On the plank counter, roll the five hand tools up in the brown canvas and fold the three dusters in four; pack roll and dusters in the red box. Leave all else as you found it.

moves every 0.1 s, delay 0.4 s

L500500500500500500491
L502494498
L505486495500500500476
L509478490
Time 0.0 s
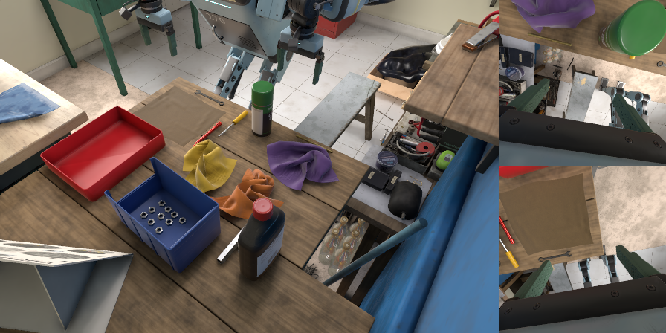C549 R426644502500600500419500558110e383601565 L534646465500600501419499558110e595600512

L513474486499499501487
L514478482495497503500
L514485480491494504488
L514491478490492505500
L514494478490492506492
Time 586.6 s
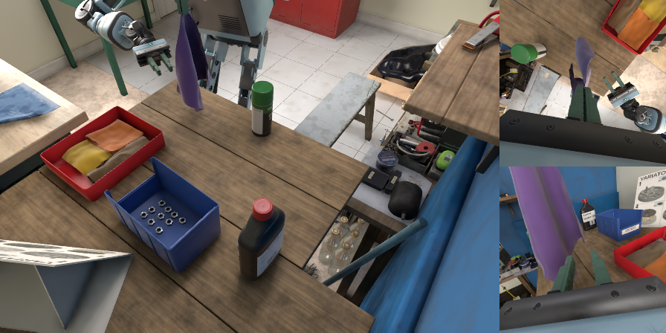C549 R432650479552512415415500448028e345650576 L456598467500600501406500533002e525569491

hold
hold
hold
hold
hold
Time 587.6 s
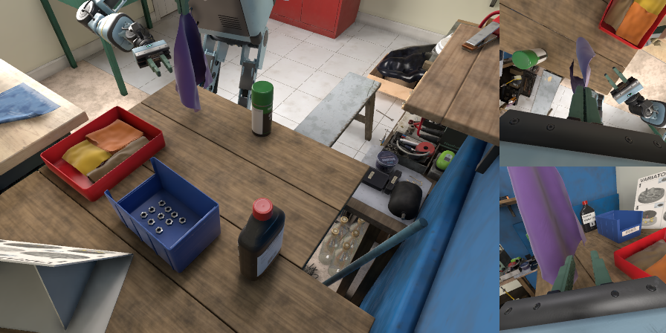C549 R432650478552510415415500448028e346651575 L456599467500600500409500541002e525569492

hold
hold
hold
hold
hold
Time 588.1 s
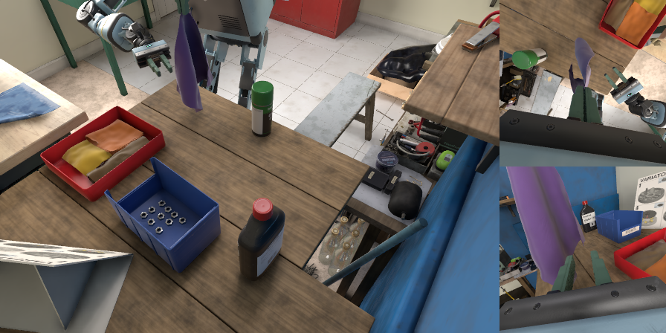C549 R432650478552510415415500448028e346651575 L456599467500600500409500541002e525569492

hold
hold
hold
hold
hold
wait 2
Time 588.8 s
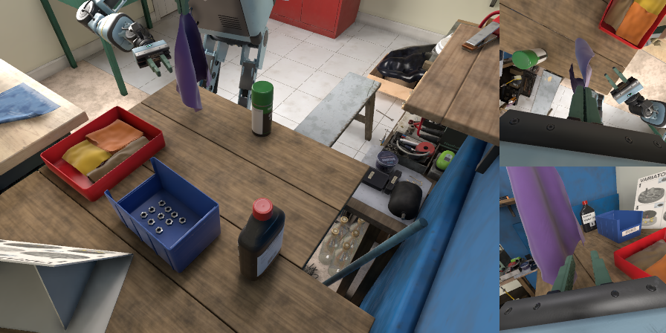C549 R432650478552510415415500448028e346651575 L456599467500600500409500541002e525569492

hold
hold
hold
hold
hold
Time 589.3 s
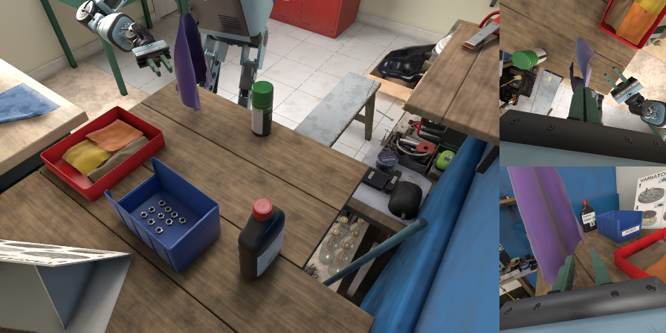C549 R432650478552510415415500448028e346651575 L456599467500600500409500541002e525569492

R502501497499500500500
R504502494e505502495
R505502491499501499500e507503493
R506502490
R507504489499501500500
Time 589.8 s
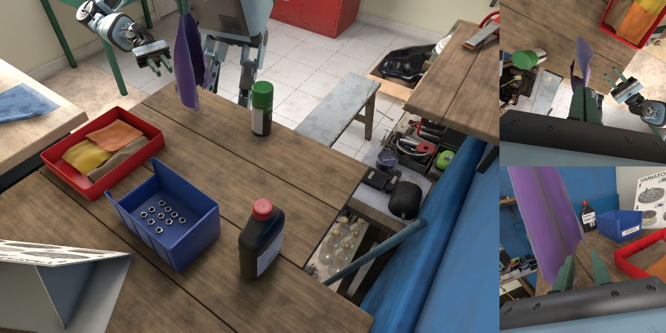C549 R432650478552510415415500448028e346651575 L456599467500600500409500541002e525569492

R506503489499501500500
R506503489499501499500
R506502489
R506503488499500500500
R507501488499500500500
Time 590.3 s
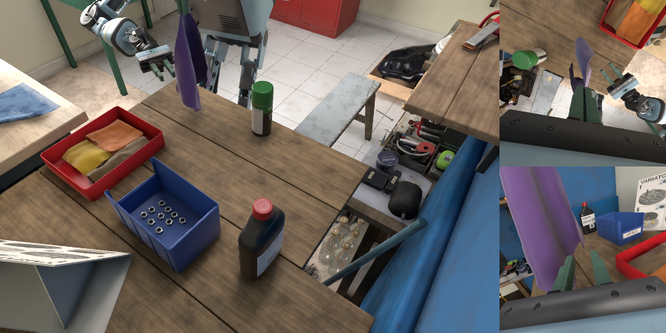C549 R435652473551508414414500449028e350653572 L456599467500600500409500541002e525569492

R507502489
R506501489
R506501489
R507501489
R506501490
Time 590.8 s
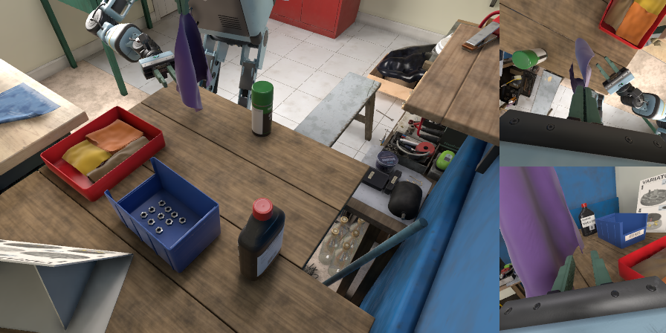C549 R439653467550506414414500449028e355655568 L456599467500600500409500541002e525569492

R505500491
R504500493
R503500495
hold
hold
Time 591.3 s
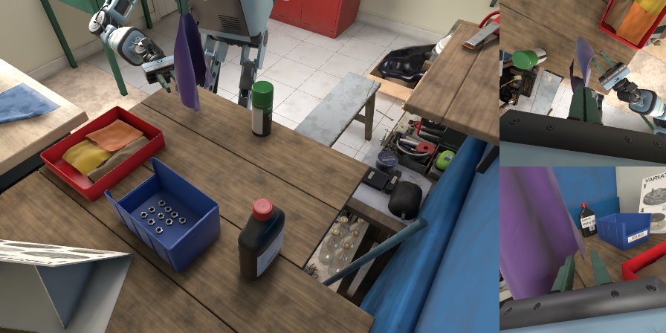C549 R442653461550506414414500450028e360655563 L456599467500600500409500541002e525569492

hold
hold
hold
hold
hold
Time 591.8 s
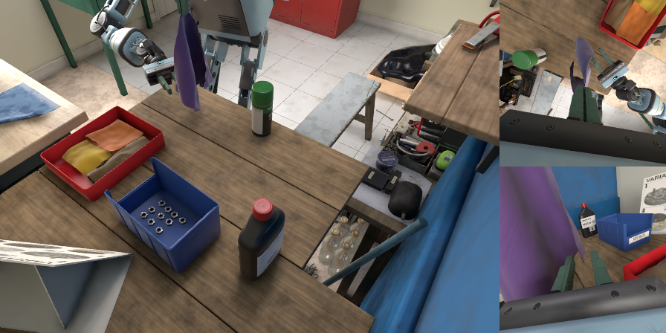C549 R443653459550506414414500449028e361655561 L456599467500600500409500541002e525569492

hold
hold
hold
hold
hold
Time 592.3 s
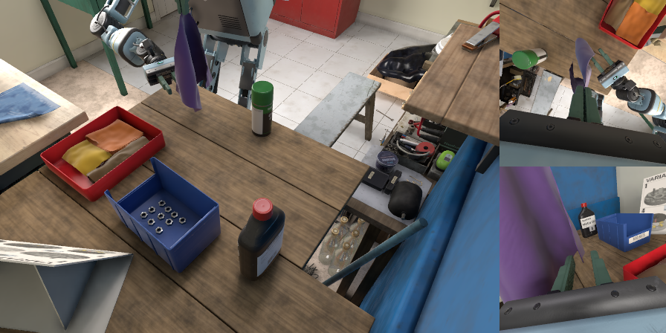C549 R443653459550506414414500450028e361655561 L456599467500600500409500541002e525569492

R501501500499500500488
R501502500499500500480
R502502501
R502501501
R501501501
hold
R500500500500500500493
hold
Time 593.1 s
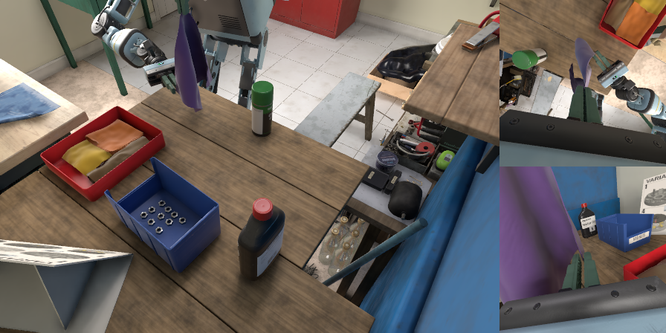C549 R443654459550505414414499450007e362656562 L456599467500600500409500541002e525569492

hold
hold
hold
hold
hold
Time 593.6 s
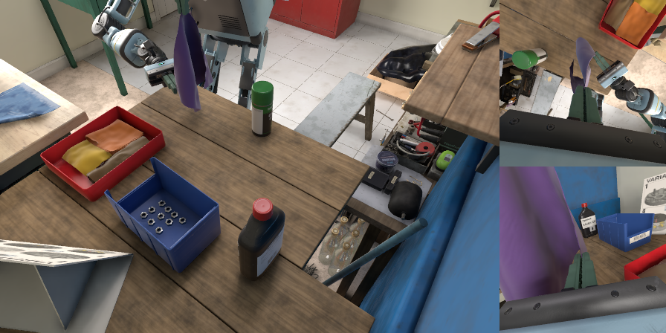C549 R443654459550505414414499450002e362656562 L456599467500600500409500541002e525569492

hold
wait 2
R497500504502500501500 L501501501500504501500
R493500509504499503500 L501502502500507501500
R489499513506498505500 L501504503500510501500
R487499515507497506500 L500505503499512502500e506500500
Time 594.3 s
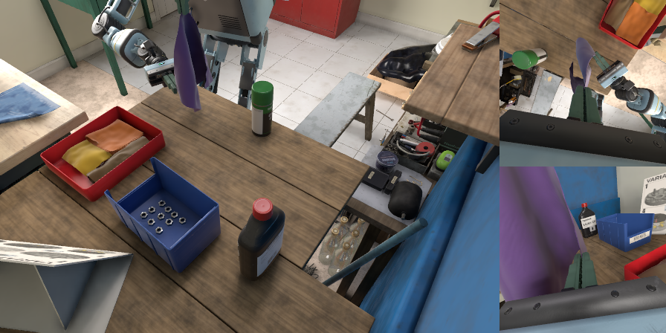C549 R443654459550505414414499450002e362656562 L456599467500600500409500541002e525569492

R486499516508497507500 L500506503499513502500e507501500
R486499516508497507500 L501505504499513502500
R487499516507497507500 L501505503500512502500
R487498516507498507500 L501505503500512502500
R487497516508498507500e483461501 L501505503500513502500
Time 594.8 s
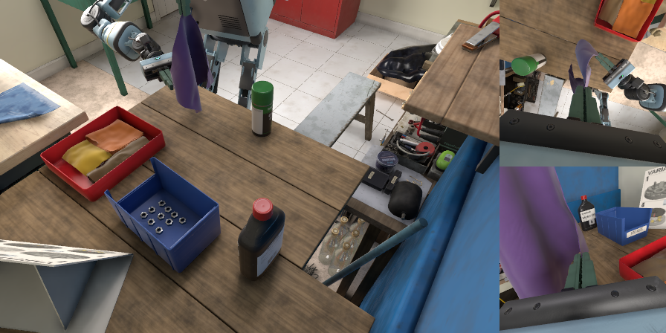C549 R439654464552515416415498448002e353647562 L456600468498600500415498553002e527570491

R488497516508497506500e485460501 L501505503499513502500
R488496515508497506500 L501505503499513502500
R489496515508497507500 L501506504500513502500
R489494515507497507500 L501505504500513502500
R489494515507498507500 L501505503499512502500
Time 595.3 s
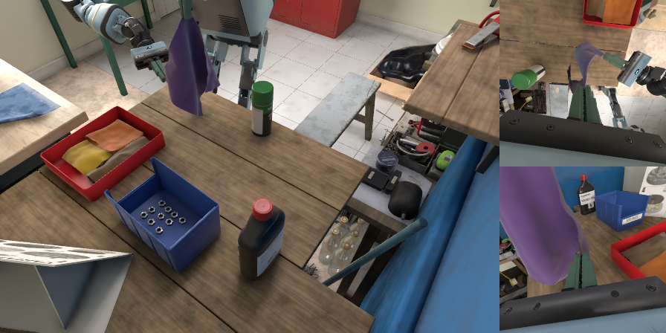C549 R432653473552533421418495444002e342629563 L457603470494600500430496571002e531572490

R490493516508498507500 L501505503499512502500
R491493516508497507500 L501505503500513502500
R491493514508497507500 L501506503500513502500
R492493514507497506500 L500506503499513502500
R492492514507497506500 L500505503499513502500
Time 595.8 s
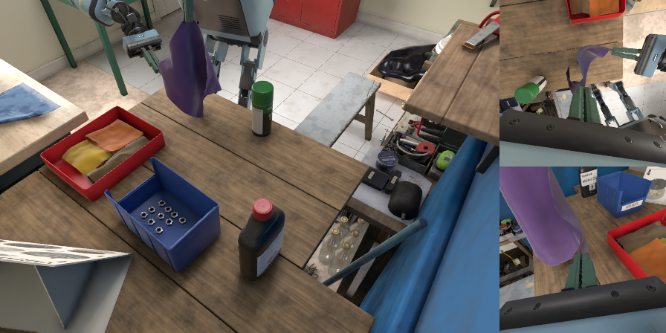C549 R426650481550549429421493439002e336610565 L457606472490600501449495586002e534576489

R492491514508498507500 L501505504500513502500e505503500
R493490514508498507500e504470505 L501505504500512502500
R494490514508497507500e505472505 L502505503499512502500
R494490513507497507500 L501505503499513502500
R494491513507498507500 L501506503500513502500
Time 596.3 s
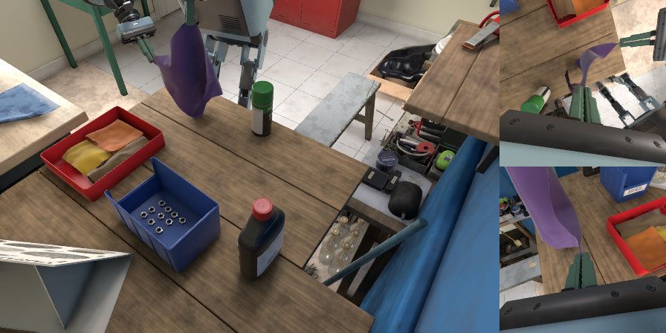C549 R421646490547564439425493434002e335592568 L458609473487599502471494596002e536579488

R494489512507498507500 L500504503500513502500
R495489512508497507500 L501505503499513502500
R497488512508497506500 L501506503499513502500
R497488513508497506500 L501506503499512502500
R497488512507498507500 L501505503500512502500
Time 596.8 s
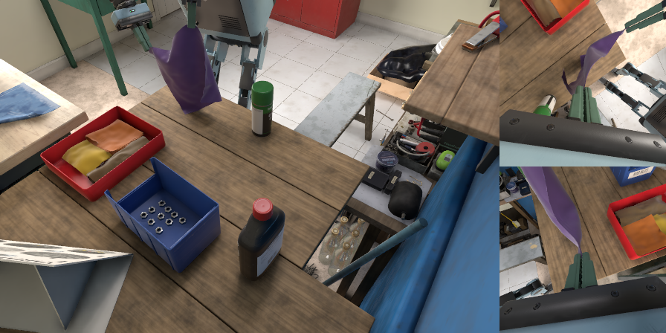C549 R417641497540577451429493430002e337579571 L458612475484599505495494600002e539582488

R497488511507498507500 L501505503500513502500
R499487510508497507500 L501505504499513501500
R499487510508497506500 L501505504499513502500
R499487510507498506500e510485498 L501505503499513502500
R500487510507498507500 L501506503500512502500
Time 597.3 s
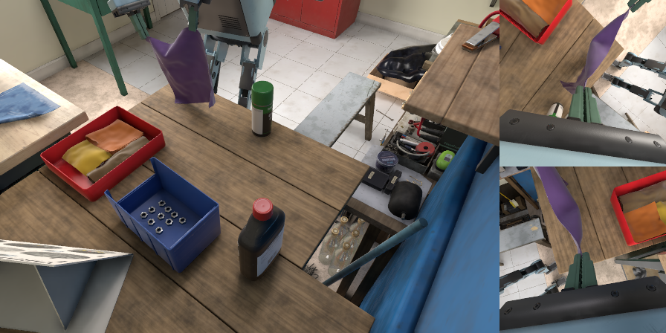C549 R415634504532588464433495426002e339573572 L459614477482598508518495598002e540586488

R501486509508497507500 L501506503500512502500
R501487509508497506500e507495495 L501505503500513502500e502502500
R501488508506498506500e510492494 L500504503499512502500
R501489507505498506500e509493494 L500504503499510501500
R501491505504499504500e506498494 L501503502500507501500
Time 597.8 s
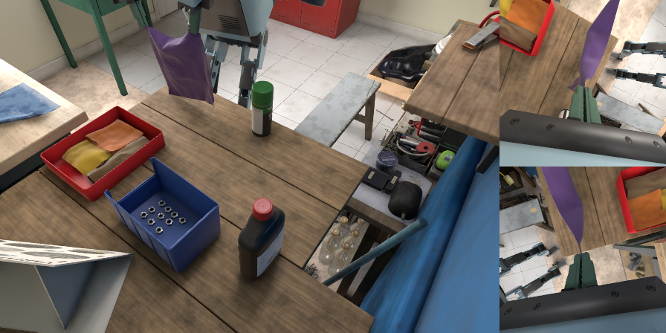C549 R414627509522595478436497423002e344566571 L459617479481597511541498591002e541589487

R500496504504499502500e502503495 L501503501500505501500
Re501502497
R500499500 L499500500500501500500
hold
hold
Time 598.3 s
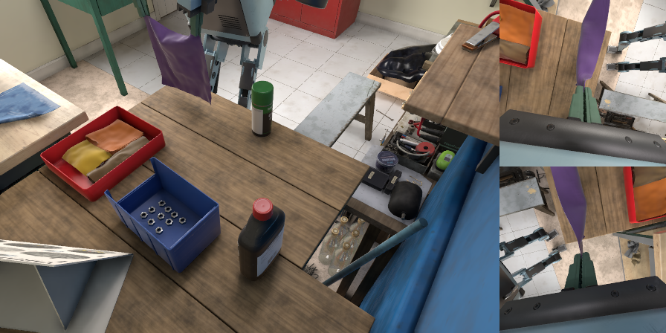C549 R415621513513599490440500420002e348563568 L460620480480597515558500581002e542590487

hold
hold
hold
hold
hold
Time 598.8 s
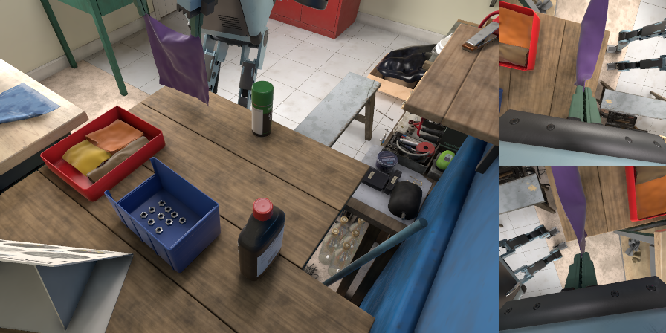C549 R415620513513599491440501420002e348563567 L459620480480597515560500580002e542591487

hold
hold
hold
hold
hold
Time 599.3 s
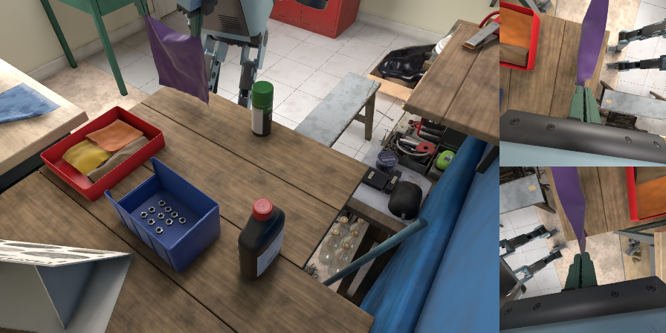C549 R415620513513599491440501420002e348563567 L459620480480597515560500580002e542591487

hold
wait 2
R497503504 L498504503
R494507508500500501500 L496508507
R490511510 L493512509
R488513509 L491514507
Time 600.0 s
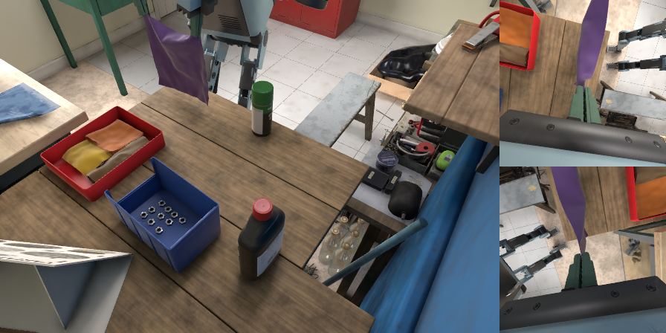C549 R415620513513599491440501420002e348563567 L459620480480597515560500580002e542591487

R488514501502500498500 L489514499502500498500
R488512491504500497500 L488513491504500497500
R487511485504500498500 L488512486504500497500
R488511484503500498500 L489511484503500498500
R489510485502500498500 L489510484502500499500
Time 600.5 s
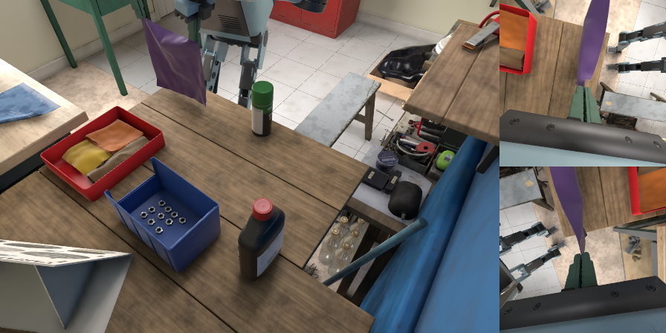C549 R410625517512599491440500420002e345565570 L456625483481597515560499580002e541593486

R489510485502500499500e500507495 L488510485501500499500
R488511485502500499500e502505494 L488511485501500498500
R489512485502500499500 L489513485502500498500
R490513486501500498500 L490514486502500499500
R490515486501500499500 L490515487502500499500
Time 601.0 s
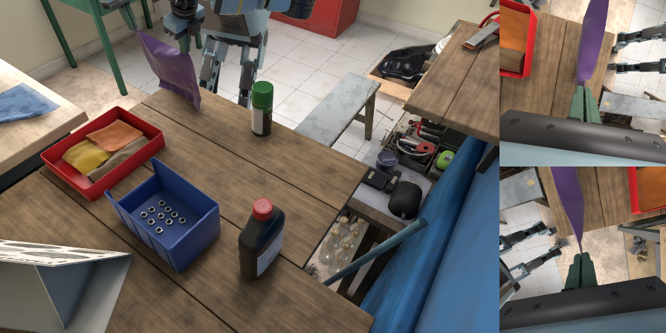C549 R404631510516599498440508420002e342572568 L450631476485597521560492580002e532596484

R490515486502500499500 L490514487501500499500
R490515487502500499500 L490515487501500499500
R490516487501500499500 L490515486501500499500
R490516487501500499500 L490516487501500499500
R491516488 L491517488
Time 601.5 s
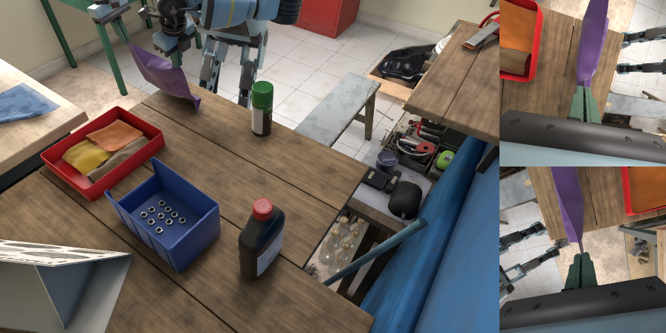C549 R398638502519598501440512421002e343577564 L444639468488596525560487579002e523599483

R491516488499500500500 L491517488499500501500e488504501
R491517488498500501500 L491517488
R491518488 L491517488499500501500
R491518488499500501500e503506495 L492518488499500501500
R491518488499500501500 L492518488498500501500
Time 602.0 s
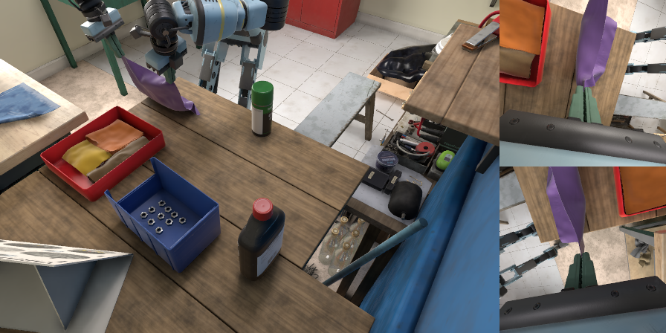C549 R393647495520598503441515421002e344583560 L439647461489596526559485579002e513603484

R492517488498500501500 L491518489
R492517488 L491517489
R492516490499500501500 L492516490499500500500
R493514491 L493514490
R495510493 L495510493499500501500
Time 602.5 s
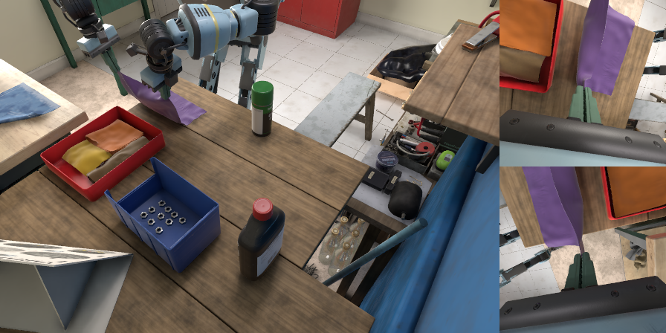C549 R388656489519598501440512421002e345588557 L434657455487596524560488579002e506606485

R497507495499500500500 L496507496499500501500
hold
L499501499
R499500500
hold
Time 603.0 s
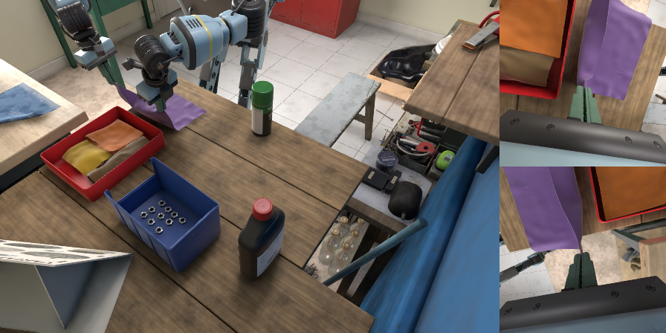C549 R385664484518598500440510420002e346593554 L431664450486596523560490580002e498610487

hold
hold
R503501503498500503500 L503501502496500500500
R506502507495500505500 L505502505492500501500
R509502510493500507500e496487507 L508502509488500502500e536495491
R510503512491500508500e496485507 L509503511486500502500
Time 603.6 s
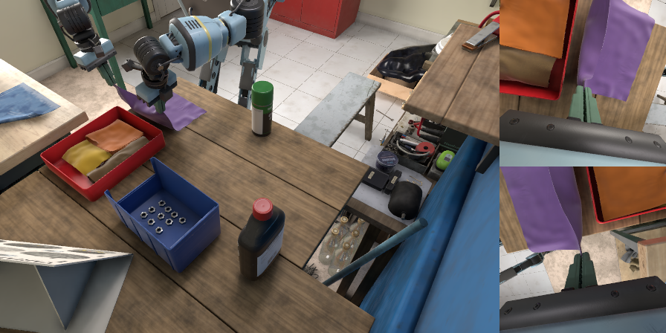C549 R384664484518598499440510420002e346594554 L430664450486596522560490580002e497610487

R510504513491500509500 L510504511485499502500
R510506513491500508500 L510506511486499502500
R510506512491500507500 L509506511489500503500
R510506512492500506500 L508505510492500505500
R510507512493500506500 L509507510493500506500
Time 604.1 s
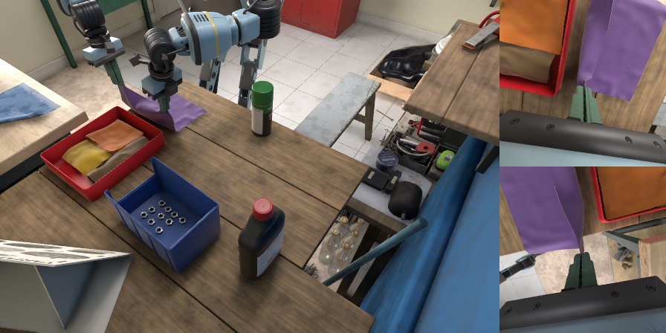C549 R388665487508599489440496420002e345589557 L433665453484599506560504580002e511608484

R511508512493500506500 L509508510492500506500
R511508513493500506500e505496496 L509508511492500505500
R510508512492500505500e506497495 L509508511493500505500
R509509512493500506500 L510508510493500505500
R510508512493500506500 L509507510492500506500
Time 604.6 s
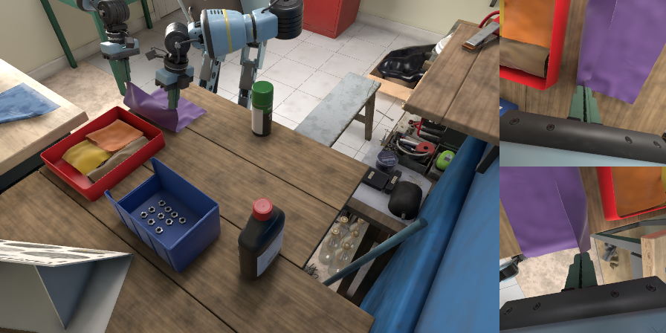C549 R393668494495596474442476422002e345585558 L438669459477596487558524578002e526609483

R510509513493500506500 L509509510492500506500
R510509513493500505500 L509508510493500506500
R510509512493500505500 L509508511494500505500
R510509512494500504500 L509509511495500504500
R510509512496500504500 L509509510495500503500
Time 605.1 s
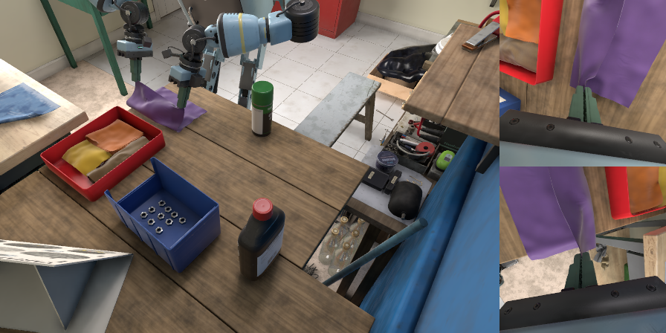C549 R398673501485591461445459427002e348585555 L443673464468591473554541573002e537612485

R510509512496500503500 L509509510496500503500
R510510513496500503500 L510509511496500503500
R510510513496500503500e515510487 L510510511496500503500
R510510512496500503500 L509510510496500503500e511507505
R510509511496500503500 L509510510496500503500
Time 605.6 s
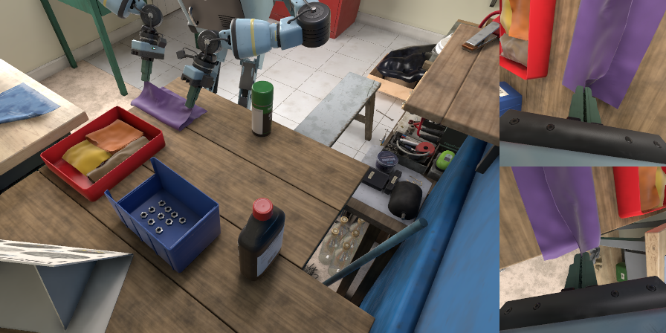C549 R404677507478584451449447432002e353590549 L448678470460584464550553568002e546617488

R509508511497500503500 L508508509496500502500
R507509510497500503500 L507509509497500502500
R506506507 L505505506
R504504505498500501500 L504504504498500501500
R502502503 L502502502
